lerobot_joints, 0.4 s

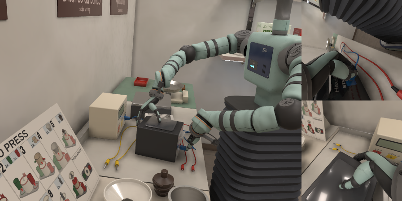R joints 77 21 -82 65 84 -50 111, 562 75 124, -20 66 -73, 87 -22 -44, 77, tips 13 1 105, 19 89 103, 4 91 104. L joints 45 56 -68 100 110 -46 -77, 408 141 44, 33 -15 -93, 41 91 0, 0, tips 14 -33 104, 15 -46 104, 6 -37 54. Torso joints 305. Base. Camera 760 1120 574, -17 -93 -31, -98 15 8
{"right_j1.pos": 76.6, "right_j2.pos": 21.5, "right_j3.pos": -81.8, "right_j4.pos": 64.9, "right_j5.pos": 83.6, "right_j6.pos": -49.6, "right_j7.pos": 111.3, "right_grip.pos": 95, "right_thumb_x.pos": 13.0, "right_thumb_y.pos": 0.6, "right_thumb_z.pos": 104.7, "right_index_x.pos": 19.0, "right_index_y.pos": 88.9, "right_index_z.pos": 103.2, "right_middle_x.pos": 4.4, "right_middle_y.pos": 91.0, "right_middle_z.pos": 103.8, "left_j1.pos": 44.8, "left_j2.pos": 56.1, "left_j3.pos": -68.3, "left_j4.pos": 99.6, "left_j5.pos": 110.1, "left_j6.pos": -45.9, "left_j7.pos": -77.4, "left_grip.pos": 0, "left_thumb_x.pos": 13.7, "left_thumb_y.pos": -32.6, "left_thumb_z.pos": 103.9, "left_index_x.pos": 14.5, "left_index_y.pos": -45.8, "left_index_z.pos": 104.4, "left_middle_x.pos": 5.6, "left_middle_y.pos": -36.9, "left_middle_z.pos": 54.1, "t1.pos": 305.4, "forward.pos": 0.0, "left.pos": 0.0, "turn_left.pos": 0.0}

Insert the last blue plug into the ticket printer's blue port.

{"right_j1.pos": 76.6, "right_j2.pos": 21.6, "right_j3.pos": -81.9, "right_j4.pos": 65.9, "right_j5.pos": 83.8, "right_j6.pos": -49.7, "right_j7.pos": 111.6, "right_grip.pos": 78, "right_thumb_x.pos": 12.3, "right_thumb_y.pos": -1.7, "right_thumb_z.pos": 104.6, "right_index_x.pos": 16.8, "right_index_y.pos": 72.1, "right_index_z.pos": 106.6, "right_middle_x.pos": 2.9, "right_middle_y.pos": 70.0, "right_middle_z.pos": 104.9, "left_j1.pos": 44.9, "left_j2.pos": 56.0, "left_j3.pos": -68.1, "left_j4.pos": 99.6, "left_j5.pos": 109.8, "left_j6.pos": -45.5, "left_j7.pos": -77.3, "left_grip.pos": 0, "left_thumb_x.pos": 15.6, "left_thumb_y.pos": -54.0, "left_thumb_z.pos": 93.8, "left_index_x.pos": 17.9, "left_index_y.pos": -26.2, "left_index_z.pos": 94.1, "left_middle_x.pos": 5.6, "left_middle_y.pos": -37.4, "left_middle_z.pos": 53.2, "t1.pos": 305.3, "forward.pos": 0.0, "left.pos": 0.0, "turn_left.pos": 0.0}
